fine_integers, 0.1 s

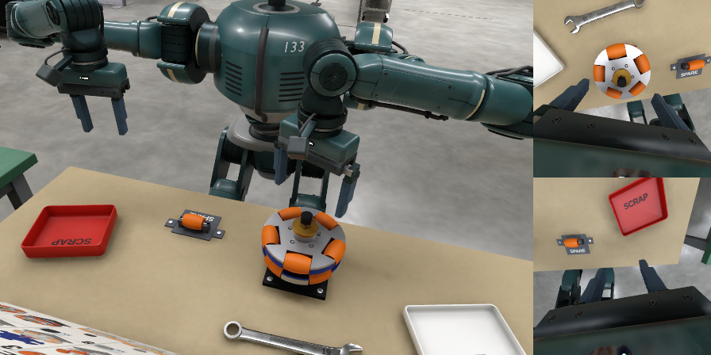R 327 -262 1019, 0 0 -100, 17 -99 0, 58. L 385 150 1002, 0 0 -100, -43 -90 0, 110. Base. Camera 837 175 1369, -78 -17 -61, -25 97 5
32680,-26196,101947,31254,2654,-8,5848,38505,15008,100207,-30638,6947,9,11000,0,0,0

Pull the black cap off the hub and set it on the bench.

32690,-26164,101952,31254,2654,-12,5848,38397,15096,98954,-30529,7414,10,7000,20,8,1
